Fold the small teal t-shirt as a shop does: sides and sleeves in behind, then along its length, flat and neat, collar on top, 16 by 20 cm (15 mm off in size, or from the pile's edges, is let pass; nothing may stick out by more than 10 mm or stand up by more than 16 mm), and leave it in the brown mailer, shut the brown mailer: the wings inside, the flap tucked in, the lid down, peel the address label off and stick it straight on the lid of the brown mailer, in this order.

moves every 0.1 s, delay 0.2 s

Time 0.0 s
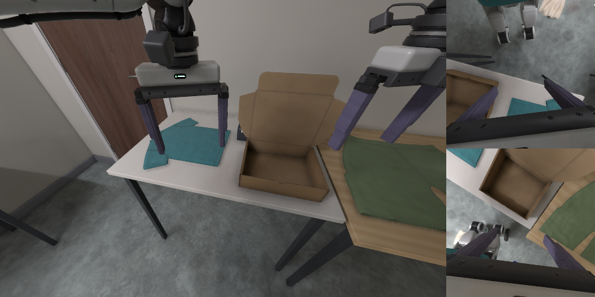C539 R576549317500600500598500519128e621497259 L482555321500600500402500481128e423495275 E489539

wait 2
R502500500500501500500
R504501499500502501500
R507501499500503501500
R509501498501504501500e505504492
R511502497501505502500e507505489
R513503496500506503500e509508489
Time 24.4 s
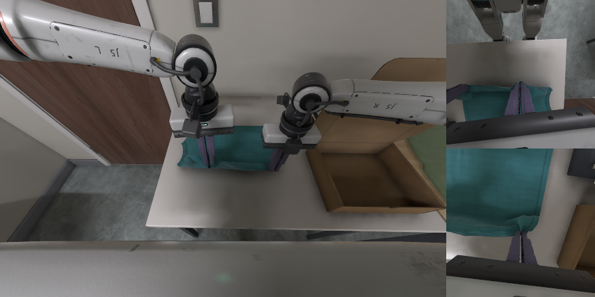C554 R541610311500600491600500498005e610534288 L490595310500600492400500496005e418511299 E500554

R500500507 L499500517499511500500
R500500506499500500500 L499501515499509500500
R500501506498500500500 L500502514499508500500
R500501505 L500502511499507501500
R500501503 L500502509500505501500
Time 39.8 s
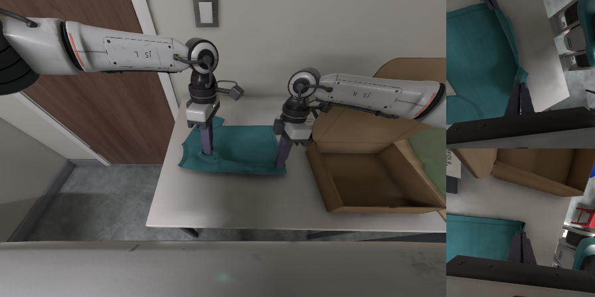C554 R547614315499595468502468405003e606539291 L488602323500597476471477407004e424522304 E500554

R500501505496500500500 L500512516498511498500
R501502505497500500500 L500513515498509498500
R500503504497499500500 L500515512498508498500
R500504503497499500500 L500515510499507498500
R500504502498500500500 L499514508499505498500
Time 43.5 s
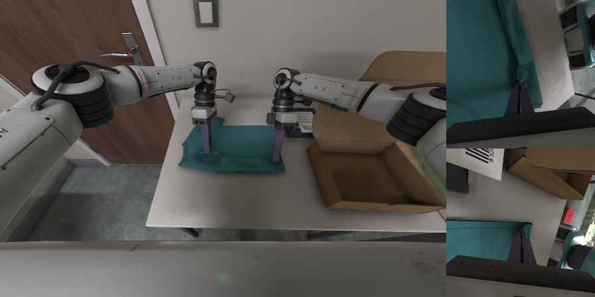C554 R547618323499585447503447415003e591545299 L485618332499589455480456413016e439539306 E500554

R500502505514500500500 L502503510513502499500e483484499
R500502508516500500500 L503503513516502499500
R500503509517500500500 L504503515517502499500
R500503510516500499500e516490491 L504503517516502499500
R500502510516500499500 L504503518515502499500
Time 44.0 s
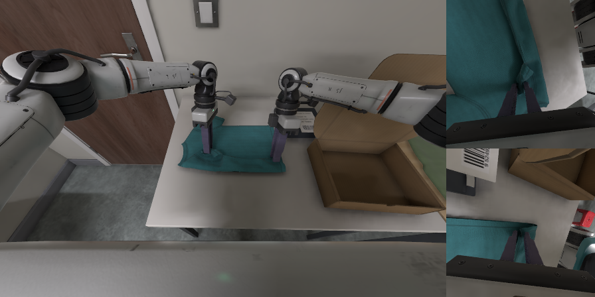C554 R548619327499596471503471404020e601541294 L486620337499597477477478405020e432532306 E500554

R500502511516500500500 L504501519514502499500
R500501511515500500500 L504500519512502499500
R500500512514500500500 L504499520507501499500
R500497512512500500504 L503497520503501500504
R501489509511500500500 L502489517504500500500
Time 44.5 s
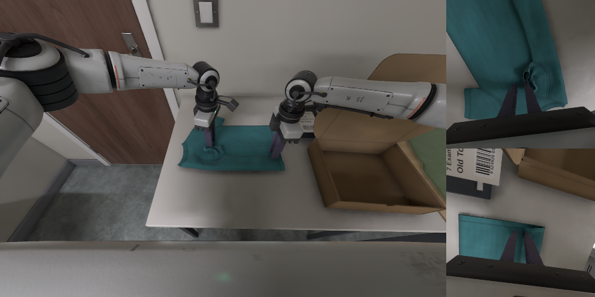C554 R548620332500600499503499400020e608538290 L488620347500600500474500403020e431529306 E500554

R500479505510500500508 L499479512507500500508
R500469500508500500500 L490469504509500500500
R500464496506500499500 L480464498509500499500
R499465492 L470465493508500499500
R499470490501500500500 L464470490505500500500e460475483
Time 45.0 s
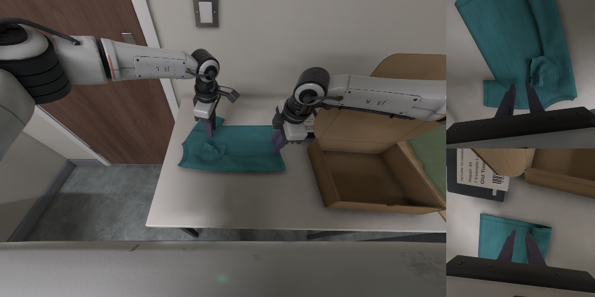C554 R548610335500599515503515401028e612533286 L486610352500599511473510404028e424521303 E500554

R500479491 L467479491e468481484
R501487494 L475486494500500500500e478491489
R500494497 L486494497
R500498499
hold
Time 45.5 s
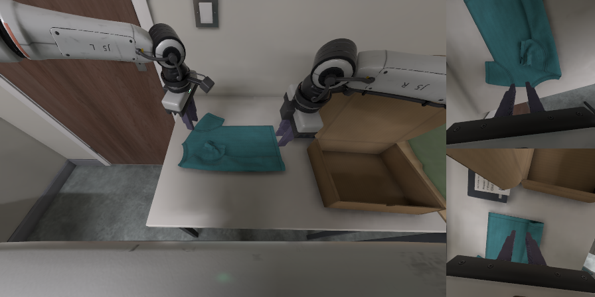C554 R548597331500598518503518402028e614529284 L470597349501598518474517405028e408513296 E500554

hold
hold
R499503502499499500500 L504503497499507501503
R499505505498498500500 L508506494498514502507
R499507505498498500500 L509507493498517502500
